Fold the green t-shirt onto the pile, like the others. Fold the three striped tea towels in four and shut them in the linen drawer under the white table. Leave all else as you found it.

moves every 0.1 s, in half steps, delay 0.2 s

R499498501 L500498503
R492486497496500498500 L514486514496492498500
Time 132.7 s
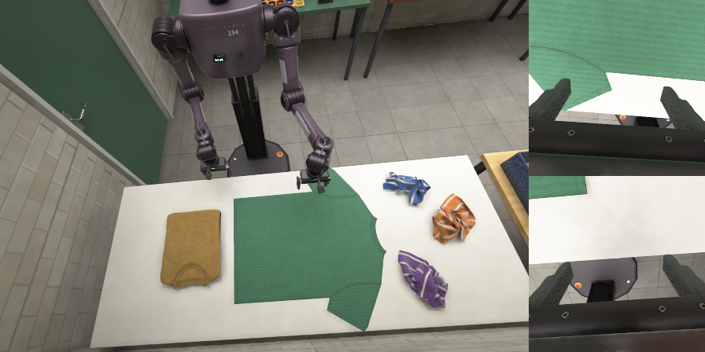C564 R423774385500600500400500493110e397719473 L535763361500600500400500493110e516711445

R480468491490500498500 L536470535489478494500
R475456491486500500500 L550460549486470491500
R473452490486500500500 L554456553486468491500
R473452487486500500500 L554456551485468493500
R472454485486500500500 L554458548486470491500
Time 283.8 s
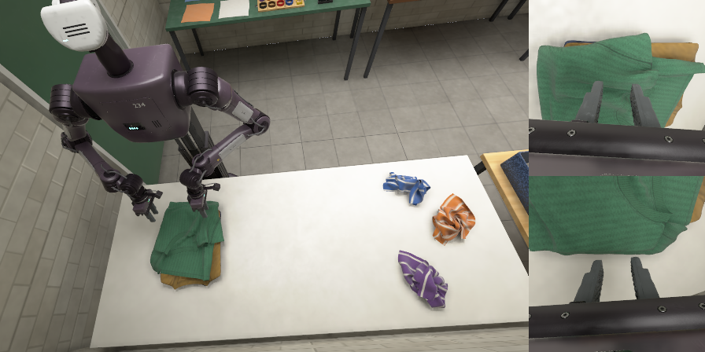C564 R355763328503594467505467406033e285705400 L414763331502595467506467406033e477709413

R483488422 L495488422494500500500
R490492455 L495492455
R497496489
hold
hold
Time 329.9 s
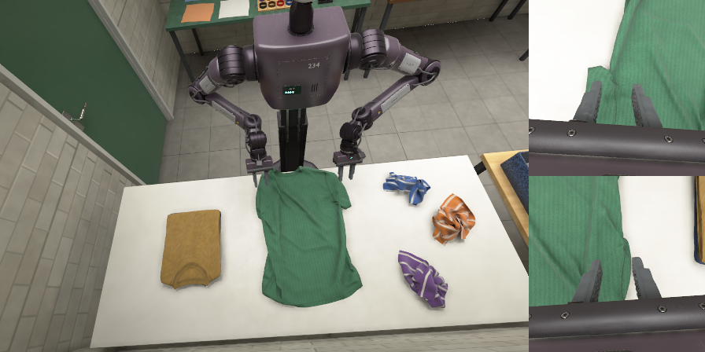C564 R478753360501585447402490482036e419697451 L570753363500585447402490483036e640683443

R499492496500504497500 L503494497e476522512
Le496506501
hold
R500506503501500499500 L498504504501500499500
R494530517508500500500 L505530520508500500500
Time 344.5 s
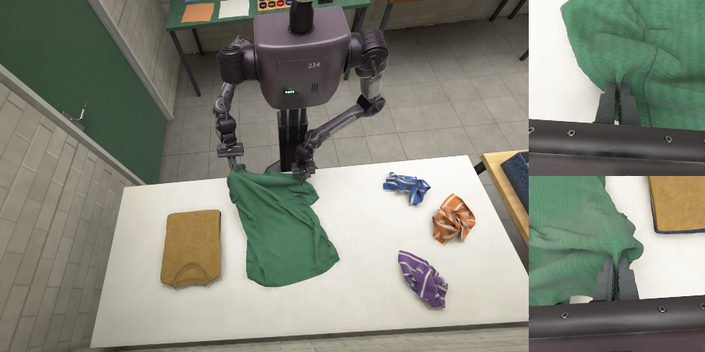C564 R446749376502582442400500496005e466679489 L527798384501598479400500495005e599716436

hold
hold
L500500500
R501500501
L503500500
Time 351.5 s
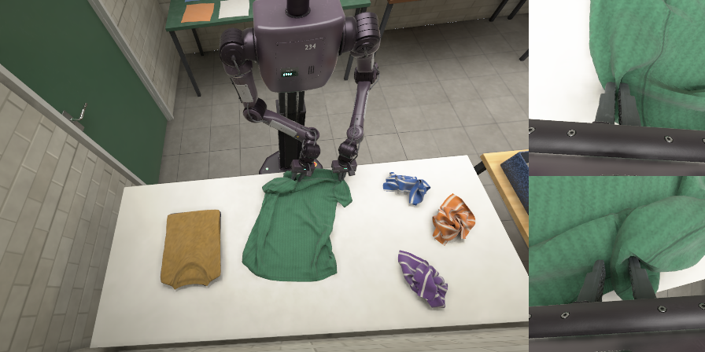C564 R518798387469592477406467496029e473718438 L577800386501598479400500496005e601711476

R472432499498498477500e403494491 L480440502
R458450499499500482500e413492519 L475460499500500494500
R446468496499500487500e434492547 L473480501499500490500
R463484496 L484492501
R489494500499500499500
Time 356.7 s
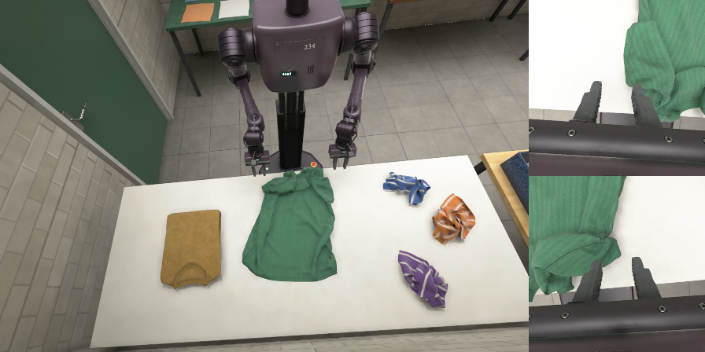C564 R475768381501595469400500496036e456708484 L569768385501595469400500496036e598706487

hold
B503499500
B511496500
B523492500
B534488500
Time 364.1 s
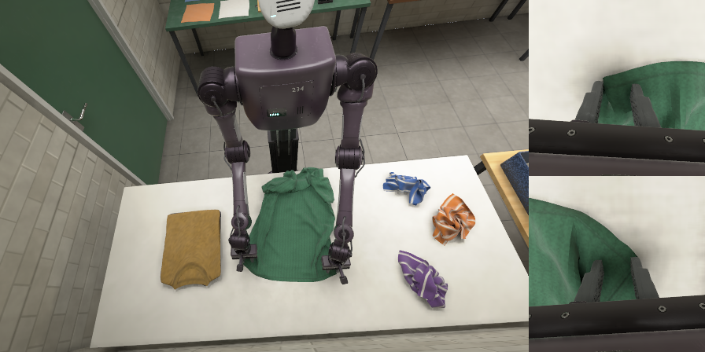C564 R458804286501598479400500495033e457718384 L553804275501598479400500495033e565709367

R500500503 L500498503
R500504503 L500500503
R500504503 L500502503
R500504503 L500502503
R500506503 L500502503
hold
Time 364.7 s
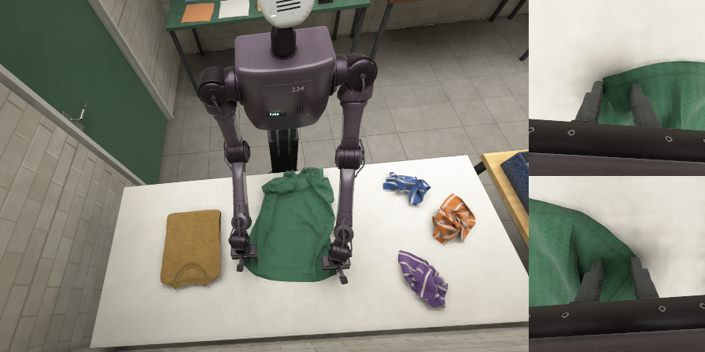C564 R458804286501598478400500495033e457717383 L553804275501598479400500495033e564708366

L500504503
hold
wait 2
R500504503501500501492 L500502503501500499492
hold
hold
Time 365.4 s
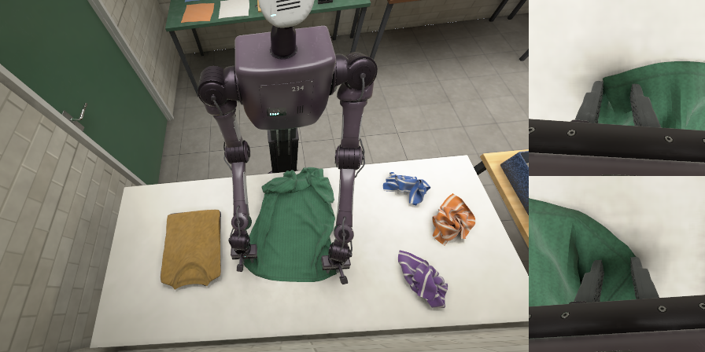C564 R458804286501598478400500495033e457717383 L553804275500598479400499495033e564708366

R500506503
L500504506
hold
R498504504500500500492 L500504506500500500492
hold
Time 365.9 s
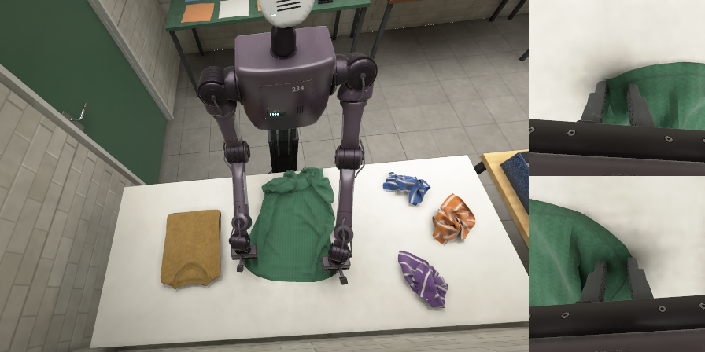C564 R458804286501598479400500495025e457717383 L553804275501598479400500495025e564708365

R501506504
hold
R501506504500500500494 L501504504501500499493
hold
hold
hold
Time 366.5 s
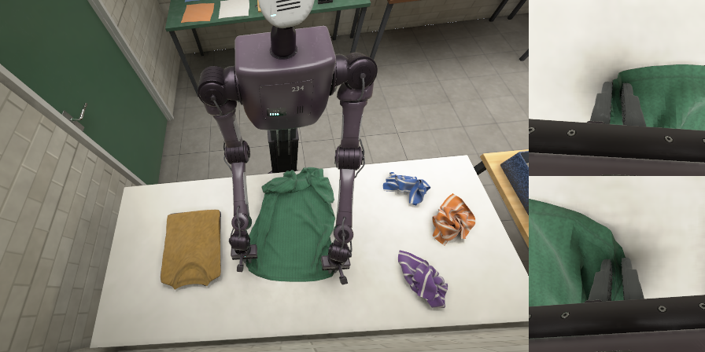C564 R458804286501598478400500495011e457717383 L553804275501598479400500495011e564708365

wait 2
R498504504501500499496 L503504506500500500496
hold
R501504504501500501496 L501504504500500500496
R500504506501502501497
L501504507501500499497
R500506503500500500497
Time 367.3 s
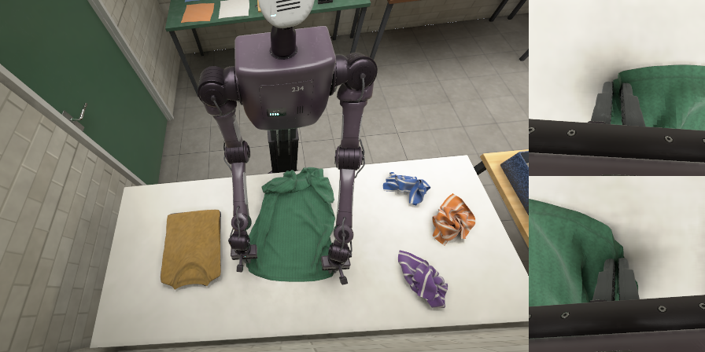C564 R458804286501598479400500495005e457717383 L553804274500598479400499495005e564708365

hold
hold
hold
hold
R500474500494500500500 L506474506496502498500
R499444496492500500500 L511442509490502498500
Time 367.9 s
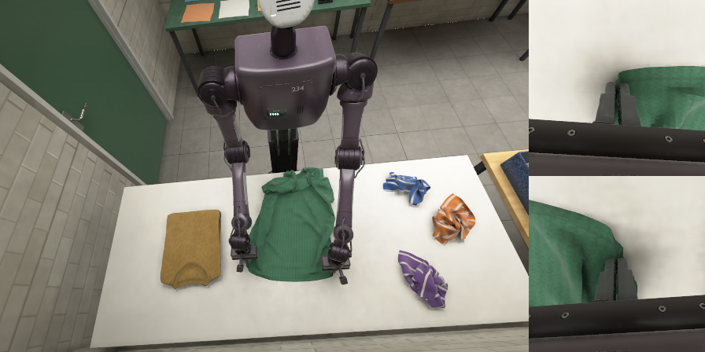C564 R458804286501598479400500496002e457717383 L553804275501598479400500495004e564708365

R500426494489500500500 L514426509487500498500
R502426496489500500500 L513426510489500500500
R500428494489500500500 L511426506489500500500
R499428490487500498500 L511426503487500498500
R500422486483500500500 L511420503482500498500
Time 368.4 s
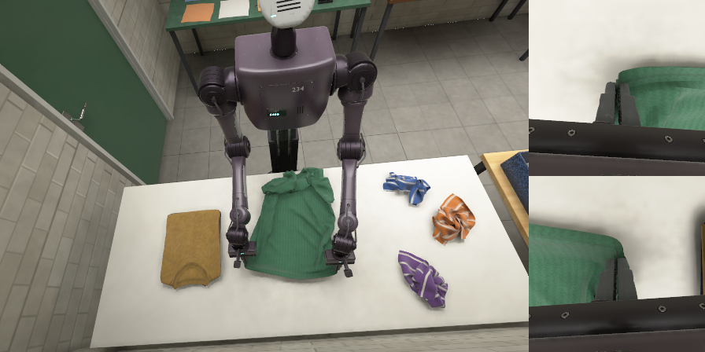C564 R458788285501595470400500496002e457719390 L556788276501595470400500496004e569714379

R503416486480500500500 L508414506479500498500
R505410487477500500500 L510412507479500498500
R506410489477500500500 L510410507477500500500
R505412485477500500500 L510410507477500500500
R505412485477500500500 L507412504477500500500
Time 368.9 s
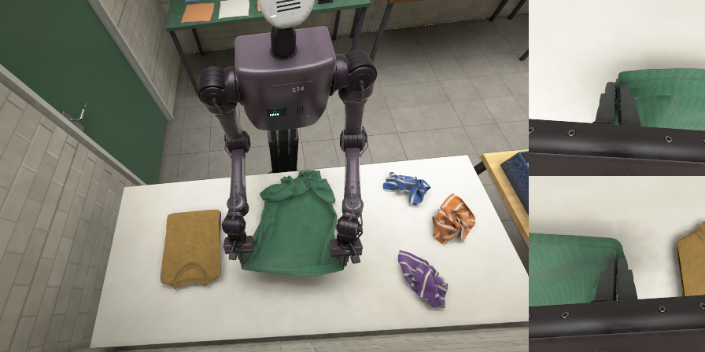C564 R459765281502588453400500496002e456719397 L559765277502588453400500496004e574717391

R505410485477500500500 L507412504479500498500
R503410486477500500500 L508410506477500497500
R505410487477500500500 L510408507476500498500
R506410489477500500500 L507410507477500500500
R502410490476500498500 L507410502477500500500
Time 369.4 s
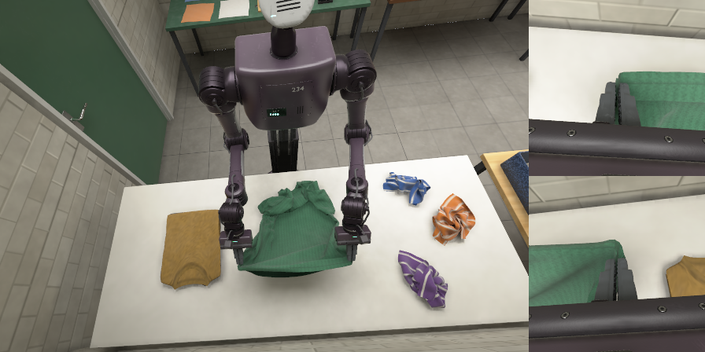C564 R460740276503576435400500496002e455719400 L561740278503576435400501496004e580717400

R499412493476500498500 L503412497477500500500
R499412496477500500500 L502412496477500497500
R500410497477500500500e503500492 L502410496477500497500
R500410497477500500500e507500490 L503410497477500500500
R500410497477500500500e500500486 L503410497477500500500
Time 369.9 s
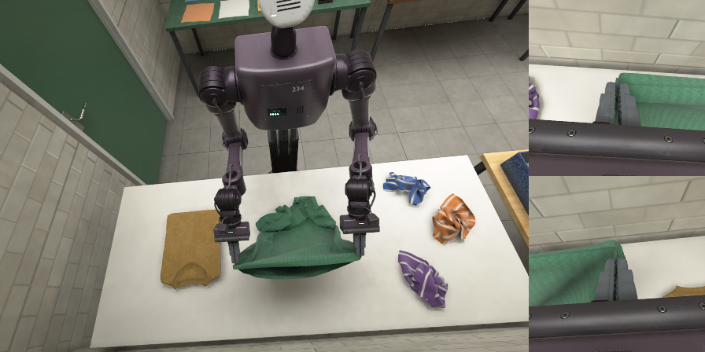C564 R460715274503560420400500496002e454719400 L562715278504560420400501496004e585716402

R499410499477500500500e496500482 L501408499476500498500
R499410499477500500500e498500480 L501410499476500498500e530486479
R499410499476500498500e498498477 L501410499477500500500e525488476
R499410499479500498500e499498473 L501408499477500500500e516490473
R497410497480500500500 L502410496482500498500
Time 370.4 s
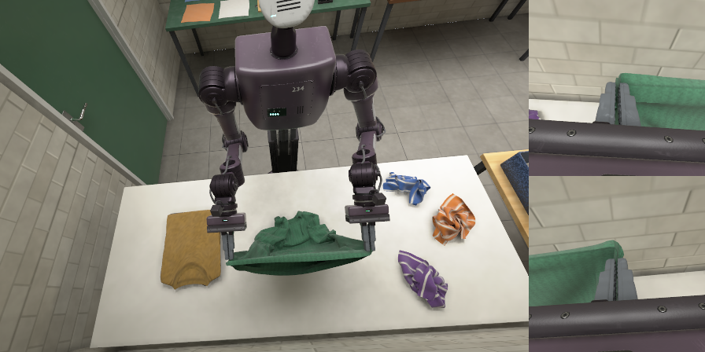C564 R461690272504542409400500496002e454719396 L563690277504542409400501496004e591714399

R499412496483500500500 L500414494484500498500
R499414493486500500500 L500414494486500500500
R497414494487500498500 L499412496486500500500
R499414496486500500500 L499412496484500498500
R499414496486500500500 L502414496486500497500
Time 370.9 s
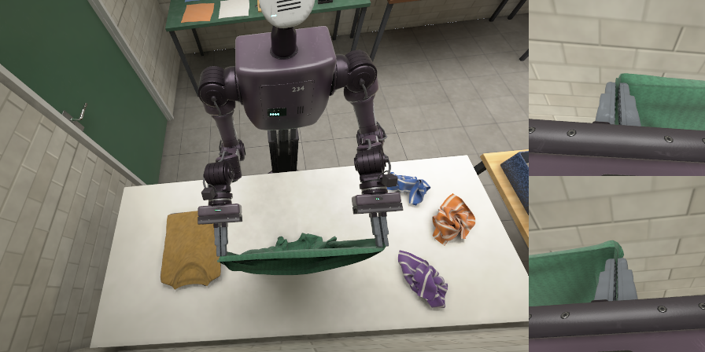C564 R461668271504528404400500495002e452718385 L564668275504528404400500496004e590713389

R499412496486500500500 L503412497486500500500
R500412497486500500500 L500414497486500500500
R500414497486500500500 L499414496486500500500
R499414496486500500500 L502412496486498500500
R499412496486500500500 L503412497486498500500
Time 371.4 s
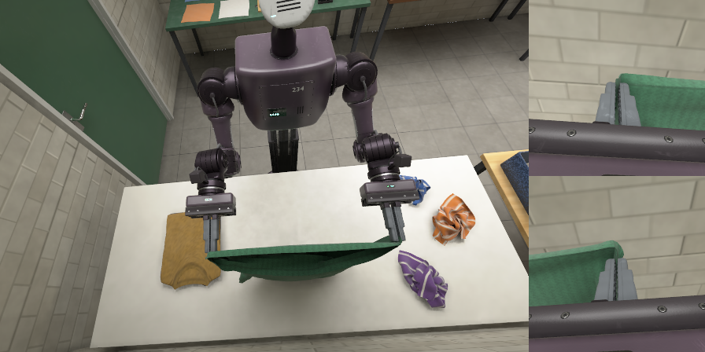C564 R461642268504514401400500495002e449713368 L564642273504513401400501496004e583710375

R500418497487500498500 L501420499487500498500
R500450503 L500450500
R498482504496500498500 L500482503497500500500
R498496504497500500500
R500498506 L500498506
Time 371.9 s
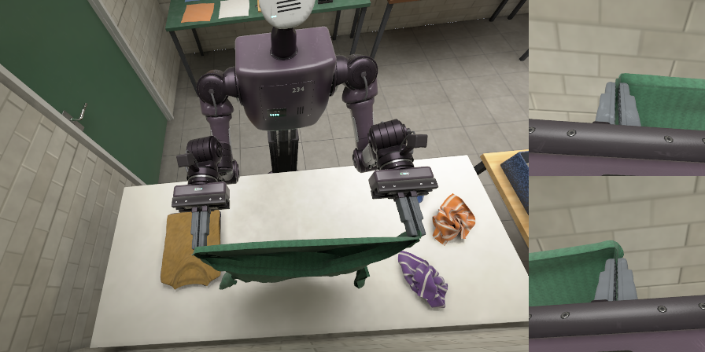C564 R460623267505504400400500495002e450704354 L564623271505504400400501495004e579703361

hold
R500500503
hold
hold
hold
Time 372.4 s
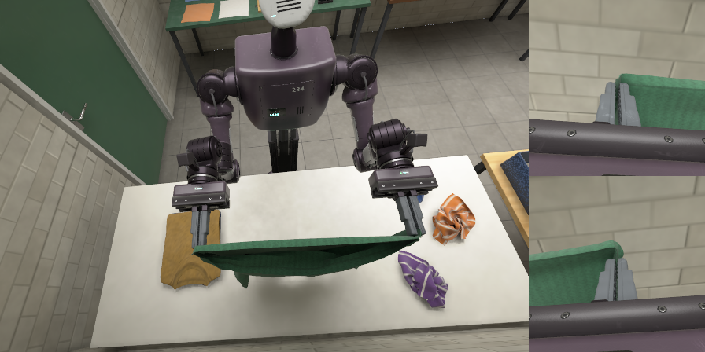C564 R460623267505504400400500495002e450705354 L564623272505504400400500495004e579703361

hold
hold
hold
hold
hold
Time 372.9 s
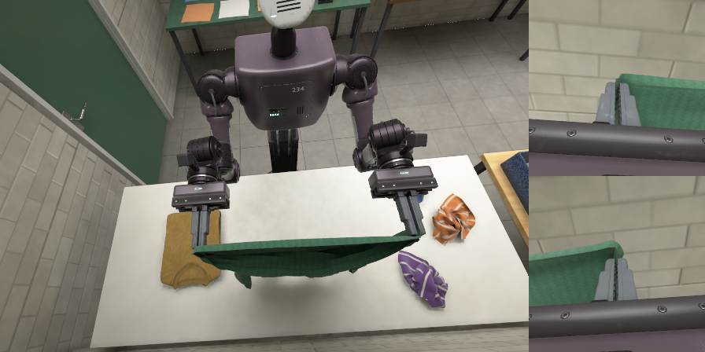C564 R460623267505504400400500495002e450705354 L564623272505504400400500495004e579703361

hold
hold
hold
hold
hold
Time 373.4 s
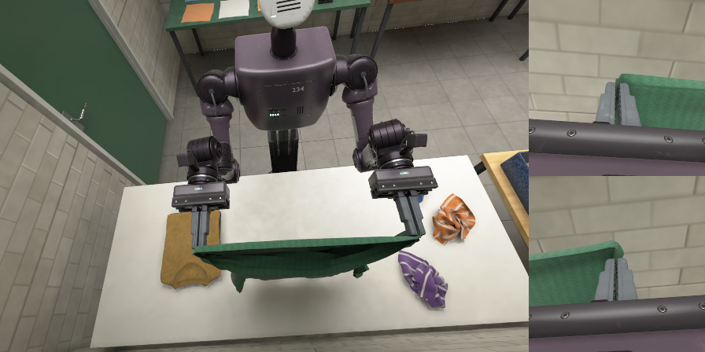C564 R460623267505504400400500495002e450705354 L564623271505504400400500495004e579703361

hold
hold
hold
hold
hold
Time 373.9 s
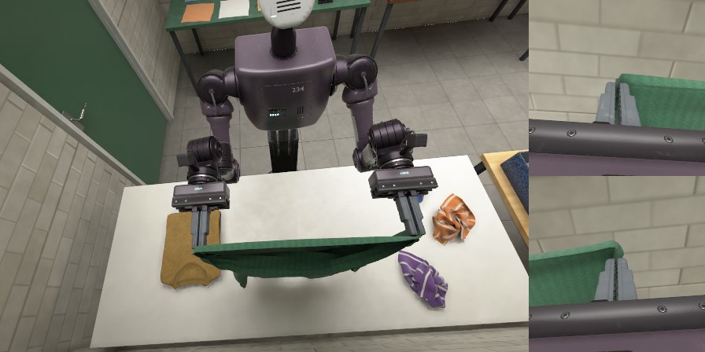C564 R460623267505504400400500495002e450705354 L564623271505504400400500495004e579703361

hold
hold
hold
hold
hold
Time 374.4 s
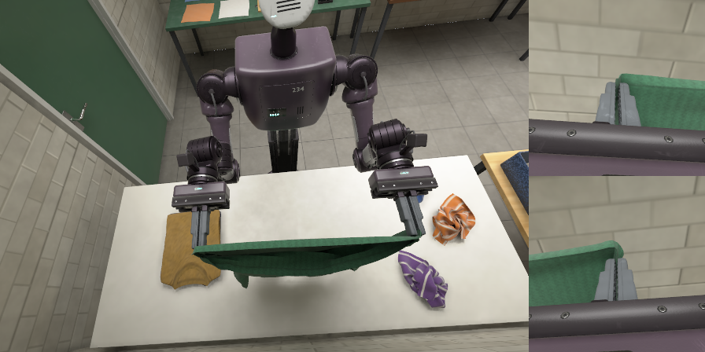C564 R460623267505504400400500495002e450705354 L564623271505504400400500495004e579703361

hold
hold
hold
hold
hold
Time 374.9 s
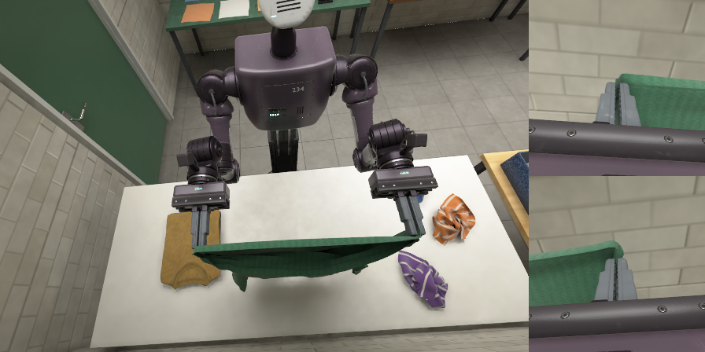C564 R460623267505504400400500495002e450705354 L564623271505504400400500495004e579703361

hold
hold
hold
hold
hold
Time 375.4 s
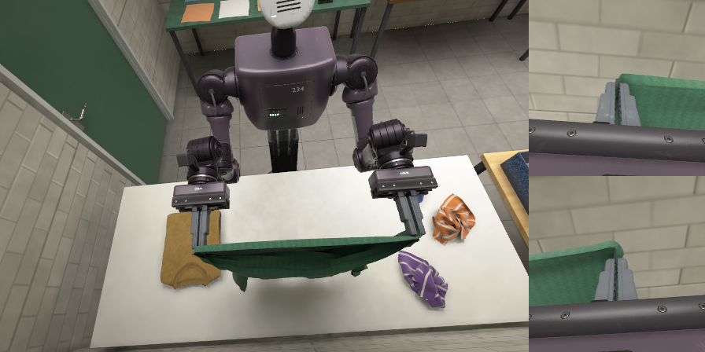C564 R460623267505504400400500495002e450705354 L564623271505504400400500495004e579703361

hold
hold
hold
hold
B497500500
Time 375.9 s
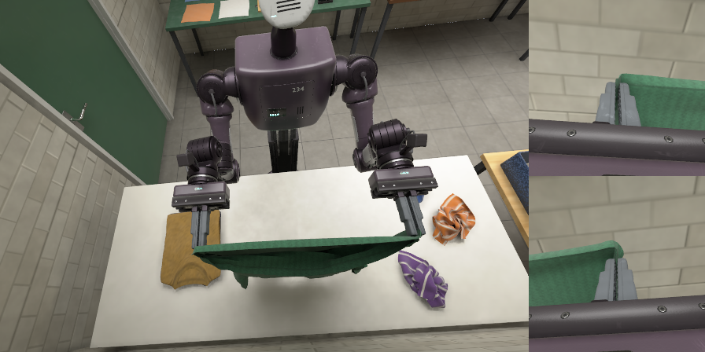C564 R460623267505504400400500495002e450705354 L564623271505504400400500495004e579703361

B492501500
B485501500
B478502500
B471502500
B464503500
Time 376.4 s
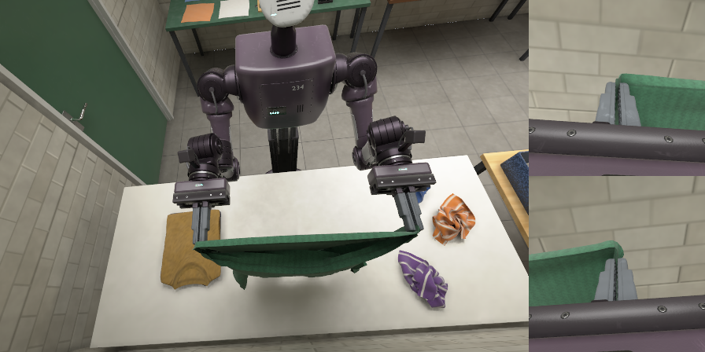C564 R460624271505504400400500495002e450705358 L564624275505504400400500495004e580703364

B458503500
B454504499
B449504499
B444504500
B441505500
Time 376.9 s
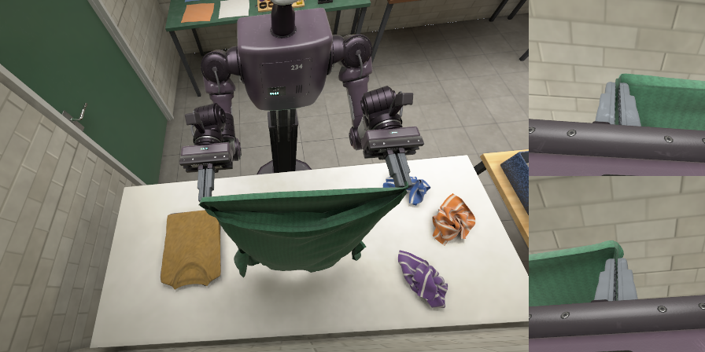C564 R461623292505504400400500495002e450705379 L564623296504504400400500496004e580703385

B438505500
B434505500
B432505500
B430506499
B430506499
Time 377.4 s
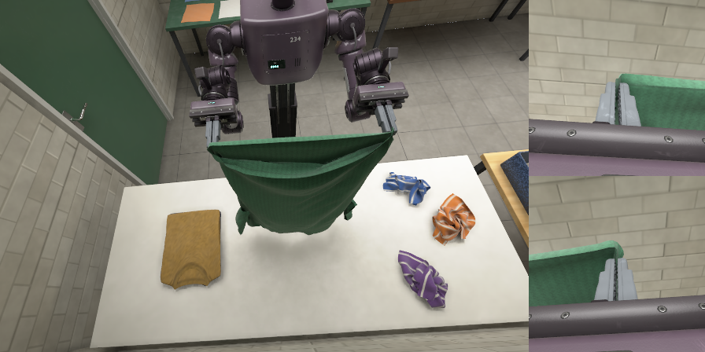C564 R462624329504504400400500496002e451705413 L565623334504504400400500496004e581703419

B430506499
B431505500
B432505500
B434505500
B437505499
